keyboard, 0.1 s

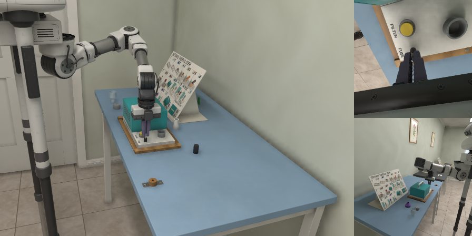R -89 583 1132, 0 100 0, 93 0 36, 5. Base. Camera 1490, 3 41 91, 100 -7 0

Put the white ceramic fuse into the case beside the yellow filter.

> f2 x5
